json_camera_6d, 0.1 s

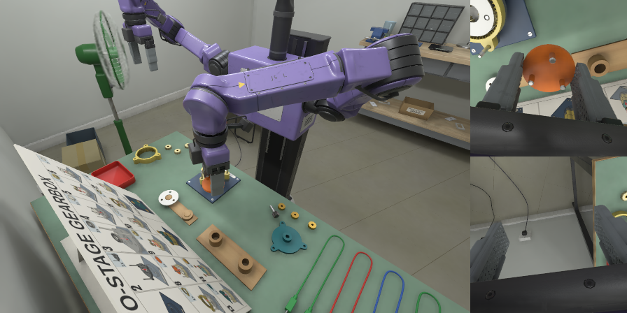R -321 -332 785, -3 77 64, 75 44 -49, 94. L -53 59 532, -3 77 64, 37 60 -71, 53. Camera 501, 3 -77 -64
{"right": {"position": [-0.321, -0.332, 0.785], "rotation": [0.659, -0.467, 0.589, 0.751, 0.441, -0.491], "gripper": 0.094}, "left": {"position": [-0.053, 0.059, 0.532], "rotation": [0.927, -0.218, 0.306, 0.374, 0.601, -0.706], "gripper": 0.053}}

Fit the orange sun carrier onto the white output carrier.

{"right": {"position": [-0.320, -0.332, 0.786], "rotation": [0.659, -0.467, 0.590, 0.751, 0.441, -0.491], "gripper": 0.094}, "left": {"position": [-0.057, 0.023, 0.561], "rotation": [0.829, -0.338, 0.445, 0.558, 0.541, -0.629], "gripper": 0.043}}
